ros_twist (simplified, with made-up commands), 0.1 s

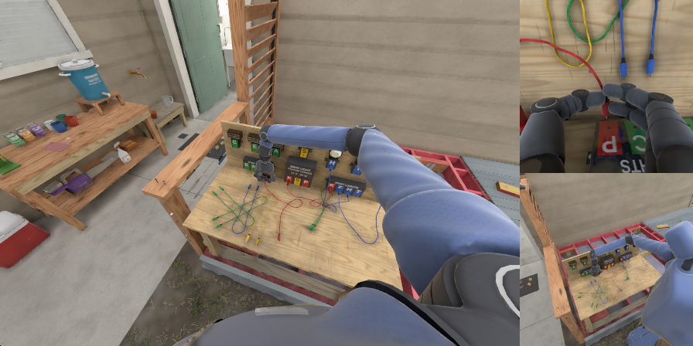R 864 -212 64, 5 -2 -100, 60 80 2, 0, tips 0 -13 158, 15 4 160, -15 14 159. Camera 138 -24 912, 68 -15 -72, -21 -98 0

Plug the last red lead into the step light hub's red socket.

twist: {linear: {x: 0.015, y: -0.008, z: 0.000}, angular: {x: 0.00, y: 0.00, z: 0.00}}
gripper: {position: 0.000}
thumb: {thumb_x: 0.000, thumb_y: 0.000, thumb_z: 0.000}
index: {index_x: 0.000, index_y: 0.000, index_z: 0.000}
middle: {middle_x: 0.000, middle_y: 0.000, middle_z: 0.000}
